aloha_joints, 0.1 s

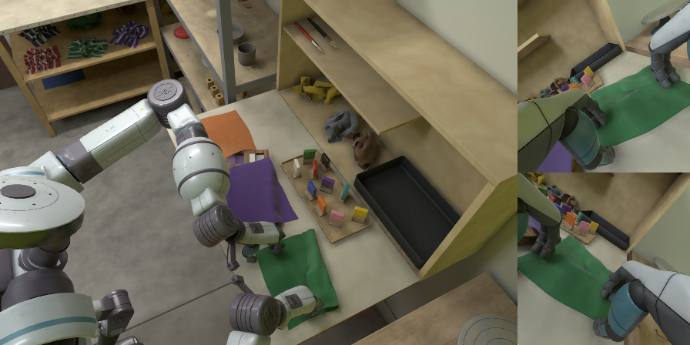R joints 104 76 -57 131 -117 78 -126, 644 -322 21, 2 0 -100, 100 0 2, 46, tips 21 26 153, 30 92 155, 6 92 154. L joints 135 19 -91 117 60 -94 99, 648 -132 21, 2 0 -100, -100 -1 -2, 46, tips 22 -25 153, 30 -92 154, 6 -92 154. Torso joints 276. Base. Camera 418 -595 1088, 26 55 -80, 90 -43 0
[2.353, 0.323, -1.590, 2.050, 1.049, -1.640, 1.723, 0.39, 0.022, -0.025, 0.153, 0.030, -0.092, 0.154, 0.006, -0.092, 0.154, 1.809, 1.332, -0.991, 2.287, -2.047, 1.369, -2.206, 0.38, 0.021, 0.026, 0.153, 0.030, 0.092, 0.155, 0.006, 0.092, 0.154, 0.276, 0.000, 0.000, 0.000]

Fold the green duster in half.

[2.352, 0.322, -1.597, 2.057, 1.038, -1.642, 1.729, 0.35, 0.022, -0.029, 0.153, 0.030, -0.089, 0.154, 0.006, -0.090, 0.154, 1.801, 1.339, -0.994, 2.294, -2.058, 1.359, -2.200, 0.35, 0.022, 0.029, 0.153, 0.030, 0.089, 0.155, 0.006, 0.091, 0.154, 0.276, 0.000, 0.000, 0.000]
